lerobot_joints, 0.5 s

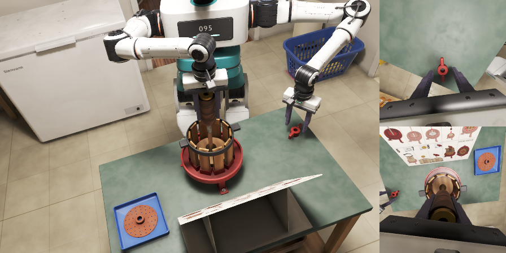R joints 107 9 -87 75 -75 100 64, 474 -7 303, 0 0 -100, 6 -100 0, 50. L joints 104 78 -125 126 -101 71 12, 327 343 56, 0 1 -100, -60 -80 0, 62. Torso joints 346. Base. Camera 1183 17 1035, -67 -9 -74, -1 99 -11
{"right_j1.pos": 107.3, "right_j2.pos": 9.3, "right_j3.pos": -86.6, "right_j4.pos": 75.1, "right_j5.pos": -74.9, "right_j6.pos": 100.2, "right_j7.pos": 64.4, "right_grip.pos": 39, "left_j1.pos": 103.6, "left_j2.pos": 78.4, "left_j3.pos": -125.5, "left_j4.pos": 126.4, "left_j5.pos": -101.5, "left_j6.pos": 71.0, "left_j7.pos": 11.9, "left_grip.pos": 48, "t1.pos": 346.2, "forward.pos": 0.0, "left.pos": 0.0, "turn_left.pos": 0.0}

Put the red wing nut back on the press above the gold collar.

{"right_j1.pos": 101.7, "right_j2.pos": 11.0, "right_j3.pos": -90.5, "right_j4.pos": 80.1, "right_j5.pos": -79.0, "right_j6.pos": 93.7, "right_j7.pos": 66.3, "right_grip.pos": 32, "left_j1.pos": 94.7, "left_j2.pos": 76.0, "left_j3.pos": -123.6, "left_j4.pos": 123.5, "left_j5.pos": -106.2, "left_j6.pos": 65.8, "left_j7.pos": 13.4, "left_grip.pos": 21, "t1.pos": 346.2, "forward.pos": 0.0, "left.pos": 0.0, "turn_left.pos": 0.0}
